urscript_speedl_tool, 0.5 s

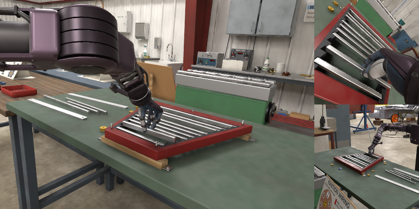R -14 267 668, -1 100 1, 66 0 75, 7, tips 12 30 105, 21 48 106, 5 50 105, -9 36 47, -18 35 43. Base. Camera 335, 2 27 96, 100 -7 0

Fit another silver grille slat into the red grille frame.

speedl(in_tool([0.007, -0.017, 0.002, 0.00, 0.00, 0.00]), a=5)
rq_move(255)
set_thumb([0.003, -0.002, 0.000])
set_index([0.000, 0.000, 0.000])
set_middle([0.000, 0.000, 0.000])
set_ring([0.000, 0.000, 0.000])
set_little([0.000, 0.000, 0.000])
set_base([0.000, 0.000, 0.000])
